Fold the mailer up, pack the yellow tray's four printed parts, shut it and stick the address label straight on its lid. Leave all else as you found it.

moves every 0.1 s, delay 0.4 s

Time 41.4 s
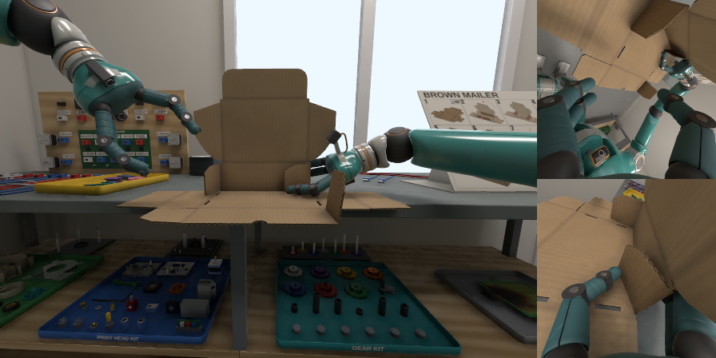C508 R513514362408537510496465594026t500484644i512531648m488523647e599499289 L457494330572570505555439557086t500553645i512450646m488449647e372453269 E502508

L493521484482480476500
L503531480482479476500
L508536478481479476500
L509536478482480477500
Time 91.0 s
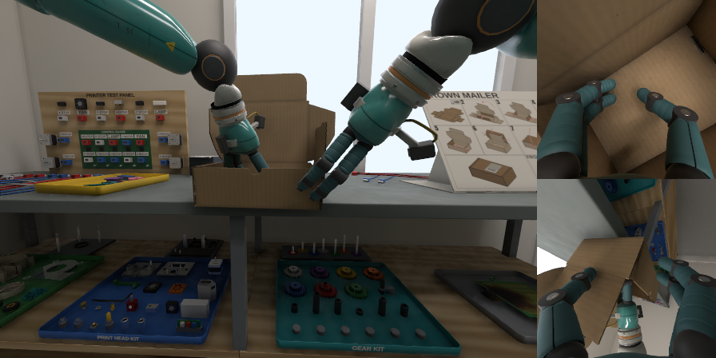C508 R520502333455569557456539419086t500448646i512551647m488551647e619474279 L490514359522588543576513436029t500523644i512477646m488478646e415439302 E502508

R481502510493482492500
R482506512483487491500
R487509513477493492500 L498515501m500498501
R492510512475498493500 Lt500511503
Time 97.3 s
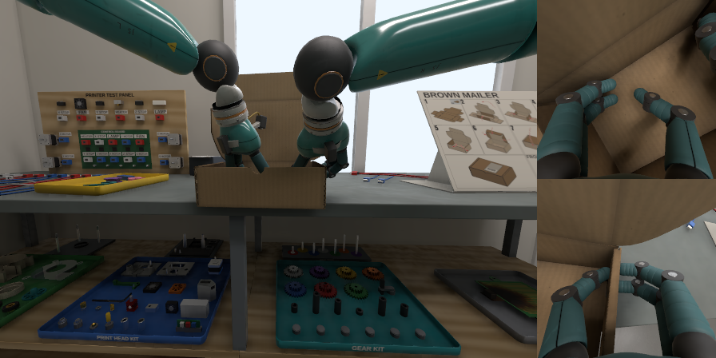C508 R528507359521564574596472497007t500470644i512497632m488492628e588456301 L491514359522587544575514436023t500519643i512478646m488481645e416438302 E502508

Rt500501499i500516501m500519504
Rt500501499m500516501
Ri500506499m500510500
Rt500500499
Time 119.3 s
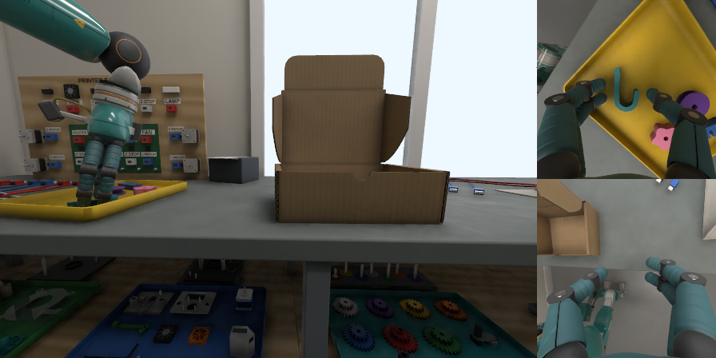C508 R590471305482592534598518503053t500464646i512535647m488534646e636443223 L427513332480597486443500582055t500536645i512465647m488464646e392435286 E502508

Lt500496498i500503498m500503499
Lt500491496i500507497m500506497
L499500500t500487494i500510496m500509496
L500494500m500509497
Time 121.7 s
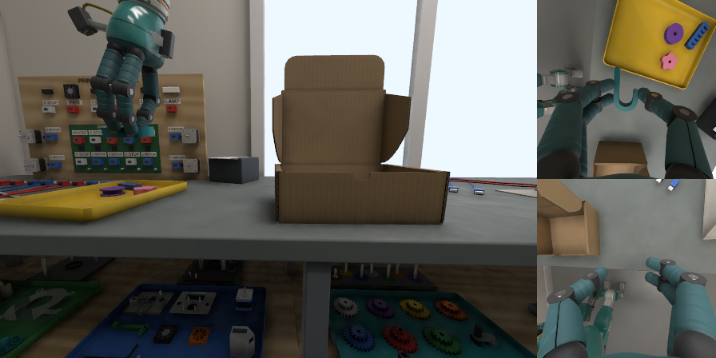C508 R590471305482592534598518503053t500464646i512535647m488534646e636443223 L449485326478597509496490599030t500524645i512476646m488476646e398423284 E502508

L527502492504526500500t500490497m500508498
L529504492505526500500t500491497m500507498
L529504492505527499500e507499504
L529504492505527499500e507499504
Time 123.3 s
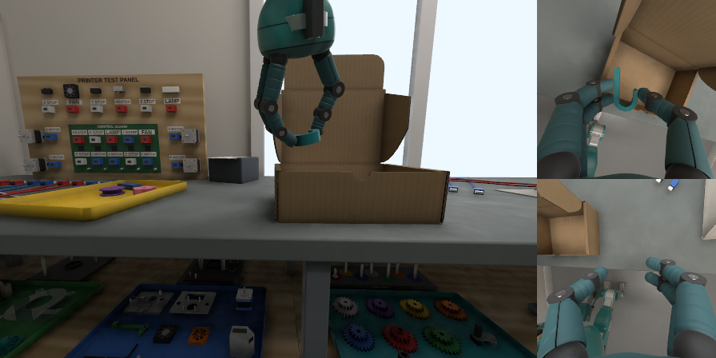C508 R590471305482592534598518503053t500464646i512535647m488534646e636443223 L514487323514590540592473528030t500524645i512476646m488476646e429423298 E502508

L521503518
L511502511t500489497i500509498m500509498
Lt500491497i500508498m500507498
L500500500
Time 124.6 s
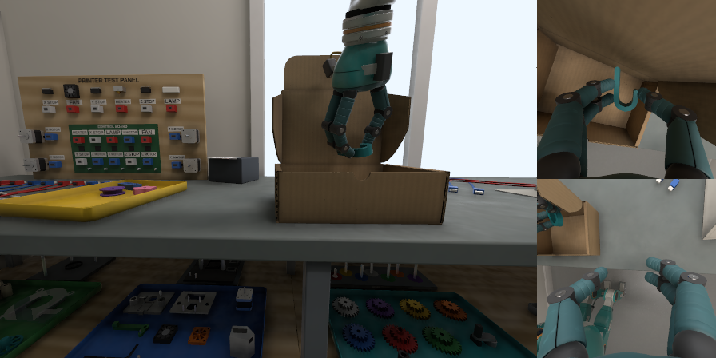C508 R590471305482592534598518503053t500464646i512535647m488534646e636443223 L537493339514590541592473528030t500524645i512476647m488476646e456432303 E502508

L500511500
hold
hold
hold
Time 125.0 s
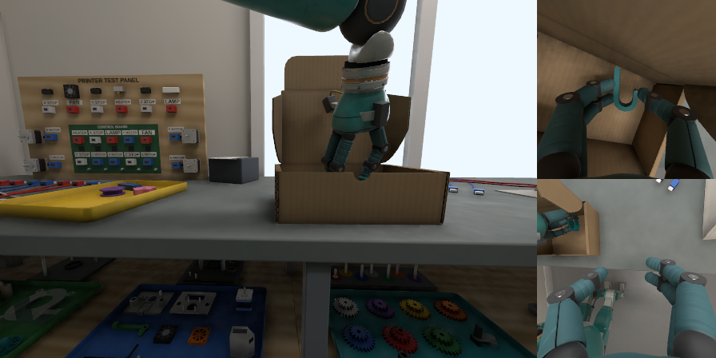C508 R590471305482592535598518503053t500464646i512535647m488534646e636443223 L537508339514590541592473528030t500524645i512476647m488476646e458438304 E502508

L500500500
Lt500493498i500506498m500505498
Lt500498500i500502500m500502500
Lt500501500i500499500m500499500
Lt500502500i500498500m500498500
Lt500503500i500497500m500497500
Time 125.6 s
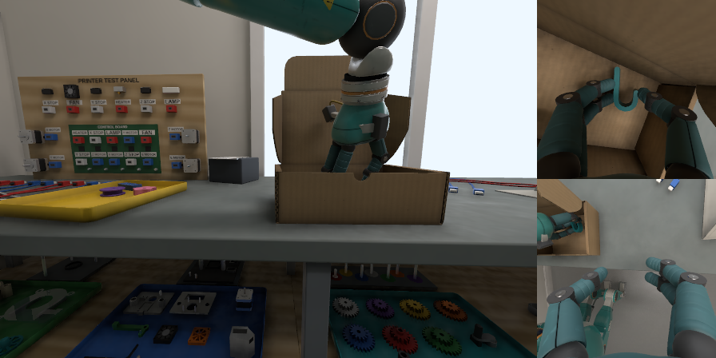C508 R590471305482592534598518503053t500464646i512535647m488534646e636443223 L537510339514590541592473528030t500524645i512476647m488476646e458440305 E502508

Lt500504500i500496500m500496500
Lt500505500i500495500m500496500
Li500497500
hold
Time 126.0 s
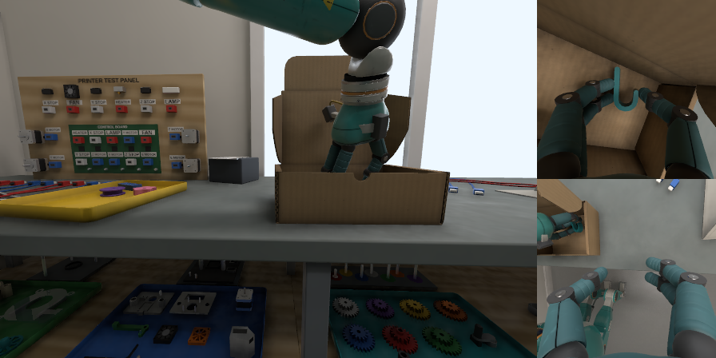C508 R590471305482592534598518503053t500464646i512535647m488534646e636443223 L537510339514590541592473528034t500525646i512475647m488475647e458440305 E502508

hold
L500499500
L500491500
L500482500
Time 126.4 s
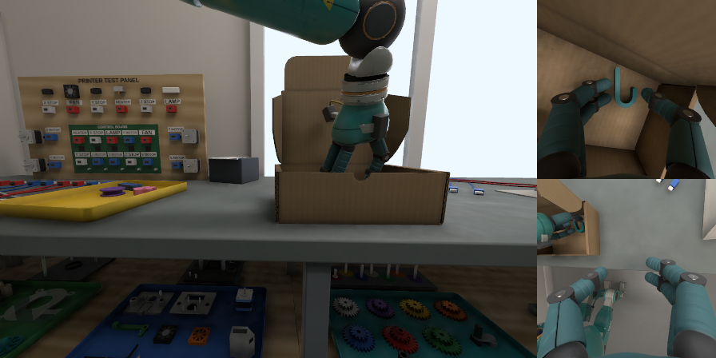C508 R590471305482592534598518503053t500464646i512535647m488534646e636443223 L537510339514590541592473528043t500530646i512470647m488470647e458440305 E502508

L500474500
L500468500
L500463501
L500465500
L500478500
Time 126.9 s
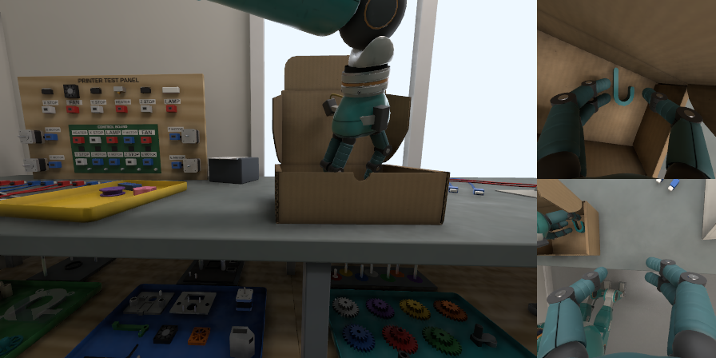C508 R590471305482592534598518503053t500464646i512535647m488534646e636443223 L537507339514590541592473528044t500531646i512470647m488470647e457438304 E502508

hold
hold
hold
L487499489t500508500i500492500m500492500
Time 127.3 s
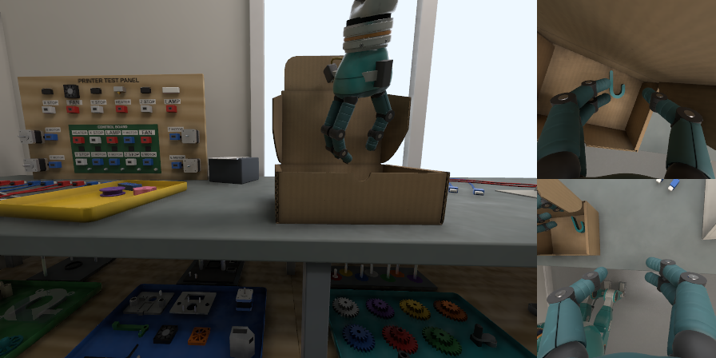C508 R590471305482592534598518503053t500464646i512535647m488534646e636443223 L537492339514590541592473528044t500531646i512470647m488470647e456432302 E502508

L472497478t500509500i500491500
L459495470e459482495
L452495466
L445494469m500498500
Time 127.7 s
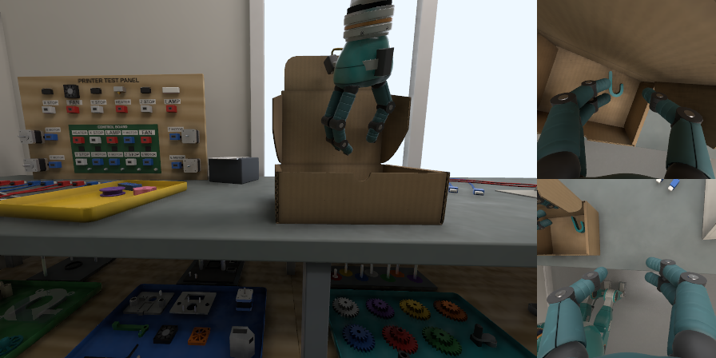C508 R590471305482592534598518503053t500464646i512535647m488534646e636443223 L537490339514590541592473528044t500531646i512470647m488470647e456431302 E502508

L439495475
L435496483e437497483
L433496490498499501500e435501478
L433495499496499502500e438506474
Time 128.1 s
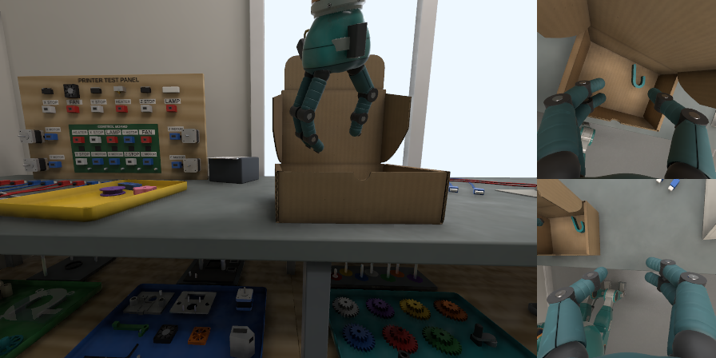C508 R591471305481592534598519503053t500464646i512535647m488534646e636443223 L522488327515590542592472528060t500539646i512462647m488463647e440424300 E502508

L434495508494498503500e444512473
L435494514492497504500e452513473
L436493518490497505500e460512474
L438495522490497505500e471511479
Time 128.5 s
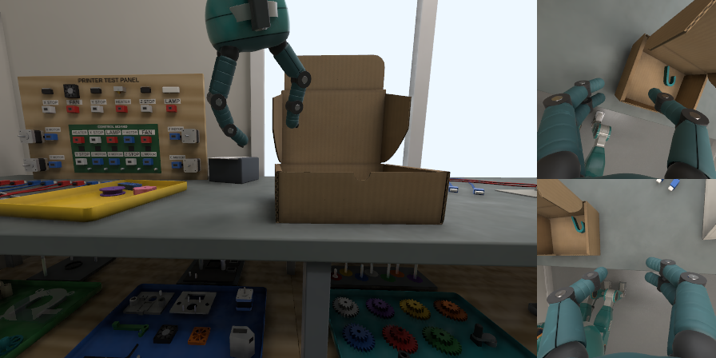C508 R590471305481592535598519503053t500464646i512535647m488534646e636443223 L494486319515590541592472529061t500540646i512462647m488462647e412423292 E502508

L441498528490496505500e480511486
L448503538490496505500e494509499
L455509547490496505500e506508512
L458513550490497505500e513508519
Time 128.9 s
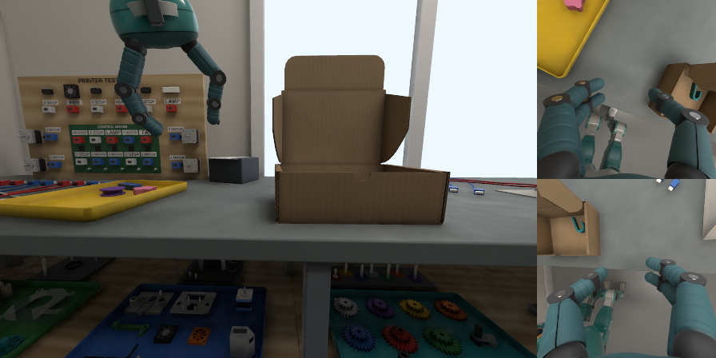C508 R590471305481592535598519503053t500464646i512535647m488534646e636443223 L465484324509595531592480534061t500540646i512462647m488462647e390428280 E502508

L458515547491497504500
L459518534495498503500
L461520521498499502500
L466519512
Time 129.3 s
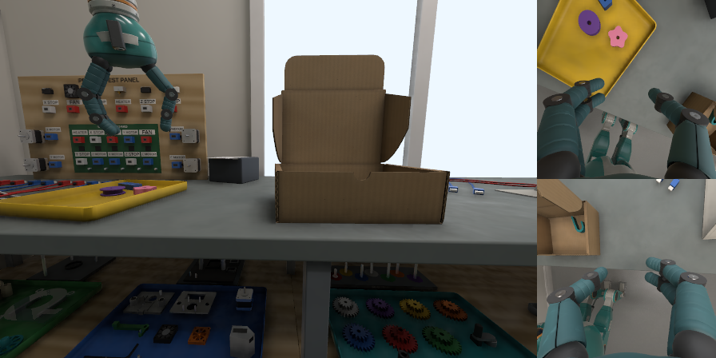C508 R591471305482592535598518503053t500464646i512535647m488534646e636443223 L442485339501599516590492542061t500540646i512462647m488462647e386432279 E502508

L473516507
L485509503
L495503501
hold
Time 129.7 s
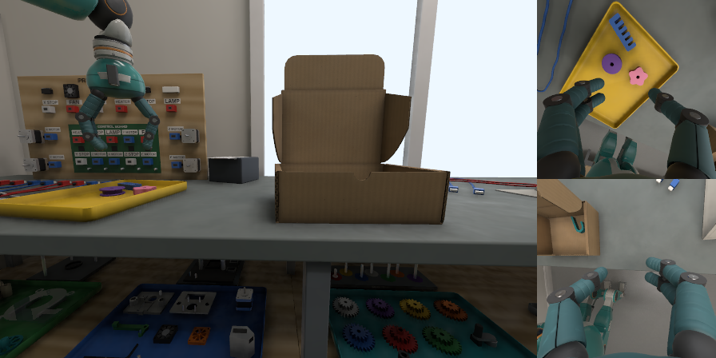C508 R590471305482592534598518503053t500464646i512535647m488534646e636443223 L423492353497600506589500545061t500540646i512462647m488462647e389437285 E502508

hold
hold
hold
L499514501
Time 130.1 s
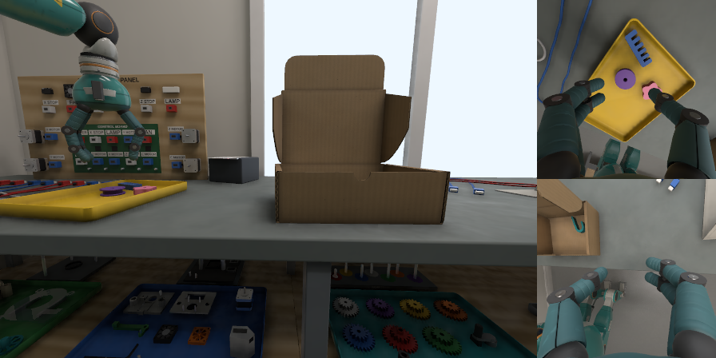C508 R590471305482592534598518503053t500464646i512535647m488534646e636443223 L416497355497600506589500545061t500540646i512462647m488462647e387440284 E502508

L499528501
L498533500e498508501
L499530500e499506501
L500524500
L500517500
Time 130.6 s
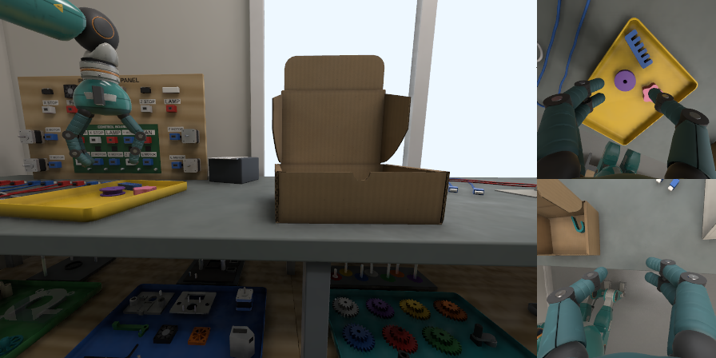C508 R591471305482592534598518503053t500464646i512535647m488534646e636443223 L415501355497600506589500545061t500540646i512462647m488462647e387440284 E502508

L500509500
hold
hold
Lt500496500i500504500m500504500
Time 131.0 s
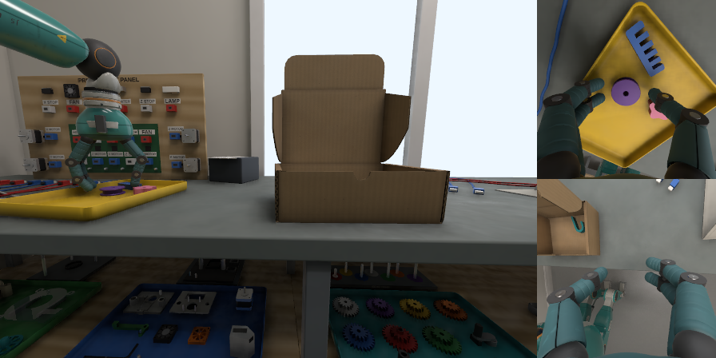C508 R591471305482592534598518503053t500464646i512535647m488534646e636443223 L415512355497600506589500545061t500540646i512462647m488462647e386444285 E502508

Lt500488500i500512500m500512500
Lt500488500i500512500
Lt500488500i500513500m500512500
Lt500489500i500512500m500512500
Lt500497499i500503499m500502500
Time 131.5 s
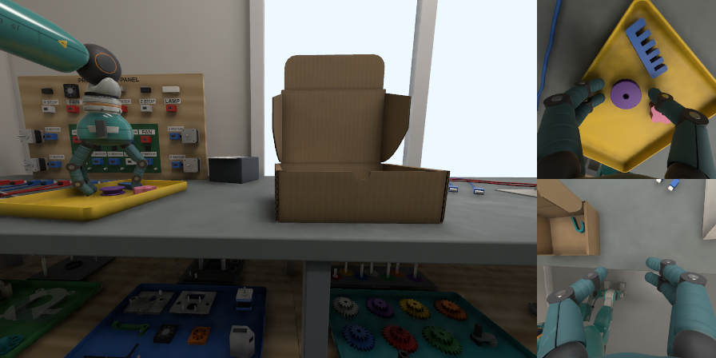C508 R590471305482592534598518503053t500464646i512535647m488534646e636443223 L415514355497600506589500545058t500538646i512463647m488462647e386444285 E502508

Lt500493497i500504498m500506498
L500501500t500488495i500507497m500509497
L500500500t500487496
L500493500t500487496i500509497m500511497
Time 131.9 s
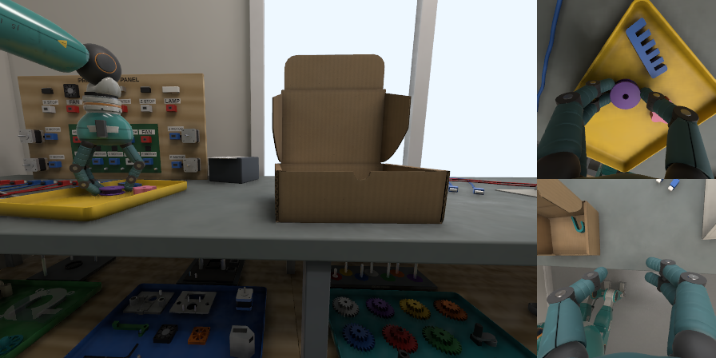C508 R590471305482592534598518503053t500464646i512535647m488534646e636443224 L415514355497600506589500545035t500527646i512476648m488473647e386444285 E502508

L500484500i500508498m500512497
L500470500t500489497
L500463500
L500473500
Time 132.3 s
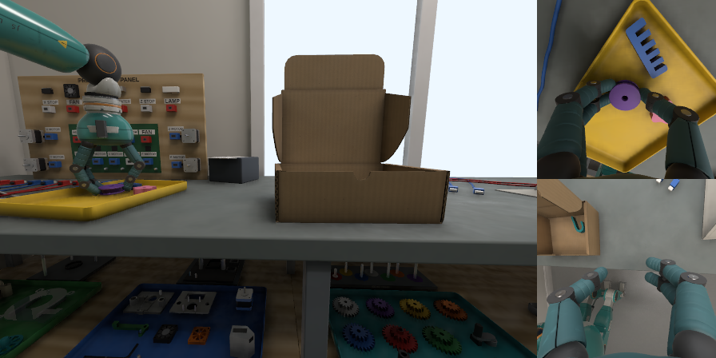C508 R590471305482592534598518503053t500464646i512535647m488534646e636443223 L415514355497600506589500545032t500524644i512477646m488473646e386444285 E502508

hold
hold
hold
L511488497
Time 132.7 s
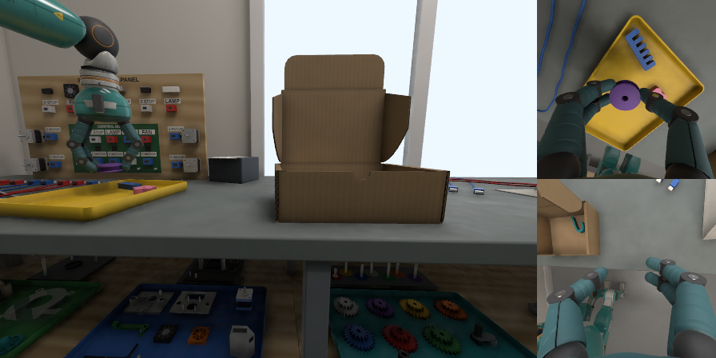C508 R590471305482592534598518503053t500464646i512535647m488534646e636443224 L415501355497600506589500545032t500524645i512478646m488474646e386441284 E502508

L523475492
L535470482501504499500
L542472472501509498500e502484494
L545477463501514498500
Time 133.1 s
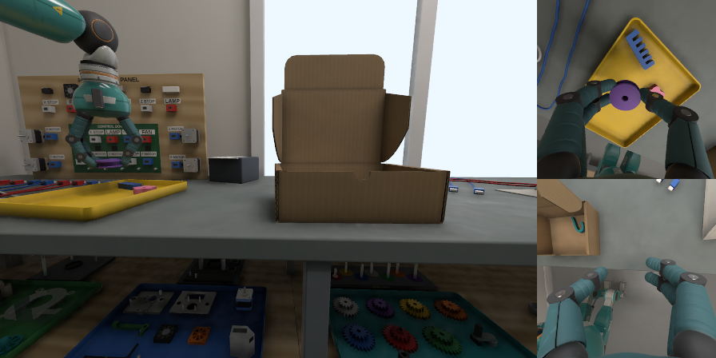C508 R590471305482592534598518503053t500464646i512535647m488534646e636443223 L415500355497600506589500545032t500524645i512478646m488474646e387440284 E502508

L546484457501517497500
L548489455500518497500
L550492458500518497500
L555497466501519496500e514490508
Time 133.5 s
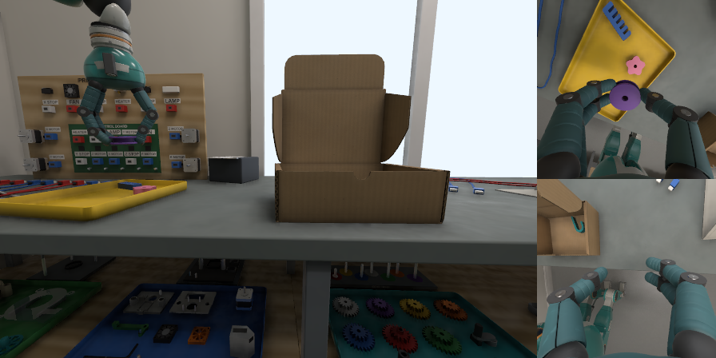C508 R590471305482592534598518503053t500464646i512535647m488534646e636443224 L431487346499600508593498537032t500524645i512478646m488474646e388435282 E502508

L560502475501519496500
L563505481501518496500
L564507484500517496500
L565506488500514497500e545495526
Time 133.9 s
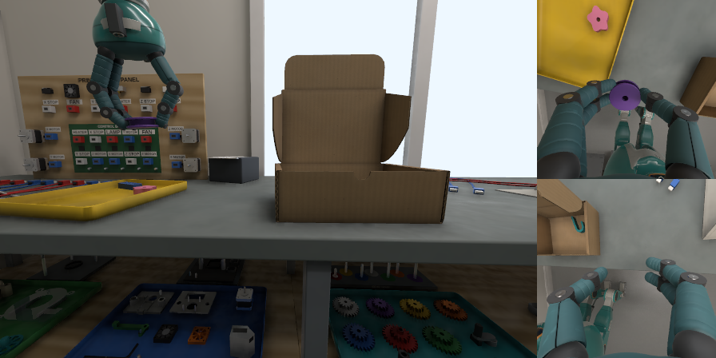C508 R590471305482592534598518503053t500464646i512535647m488534646e636443224 L453483328505599509599494511032t500524645i512478646m488474646e388432281 E502508

L566505491501511498500e550494524
L566504496501506498500e555495521
L566504501e559498518
L564505505e561501514
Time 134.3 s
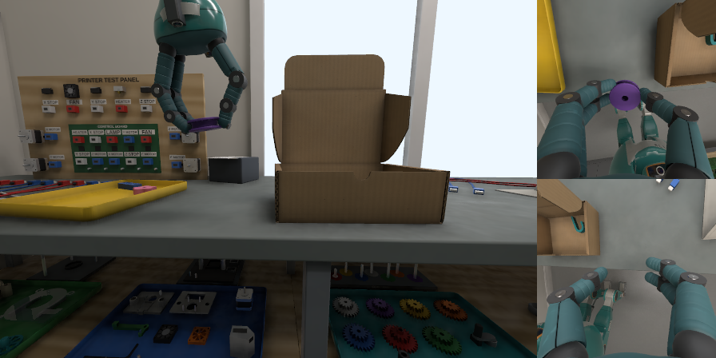C508 R590471305482592534598518503053t500464646i512535647m488534646e636443223 L481485320512599508598489484032t500524645i512478646m488474646e401429290 E502508

L560506507e558504509
L552507508e551507505
L544507508e544508502
L535506508
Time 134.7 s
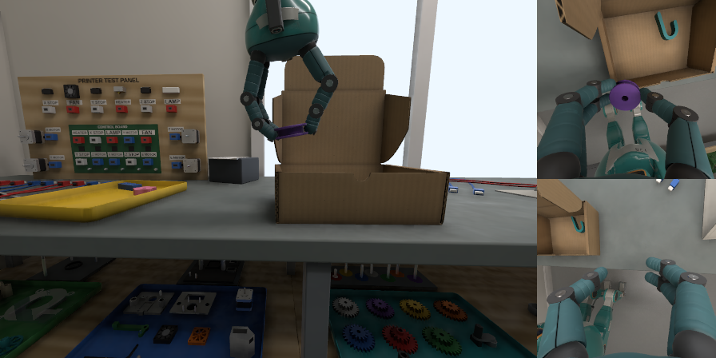C508 R590471305482592534598518503053t500464646i512535647m488534646e636443223 L510487319514599508596488477032t500524645i512478646m488474646e425427299 E502508

L526505506
L514503503
hold
L500500501
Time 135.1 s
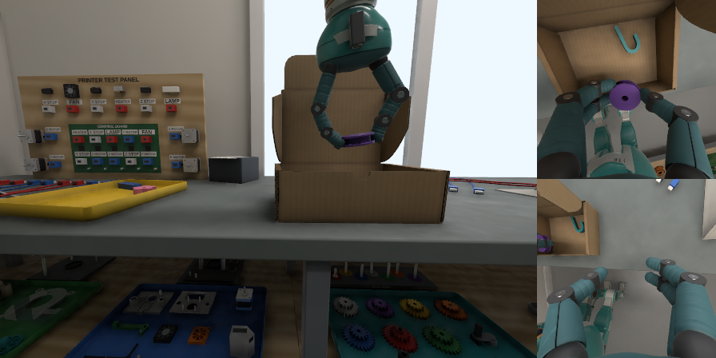C508 R591471305482592534598518503053t500464646i512535647m488534646e636443224 L532490323514599508596488477032t500524645i512478646m488474646e449429302 E502508

hold
L500502500
L500515500
L500530501
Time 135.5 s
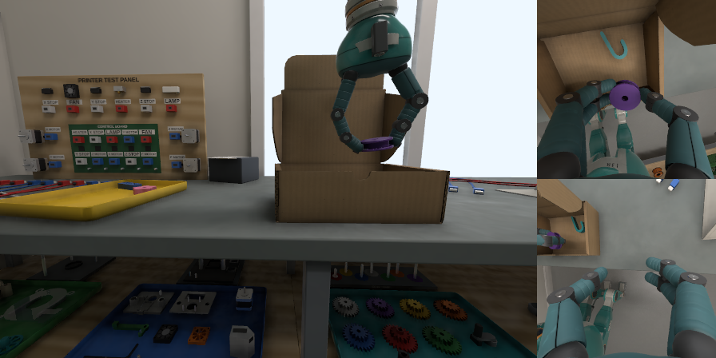C508 R590471305482592534598518503053t500464646i512535647m488534646e636443224 L537491324515599508596488477032t500524645i512478646m488474646e456431302 E502508

L500537501
L501535500
L500530499
L500522500
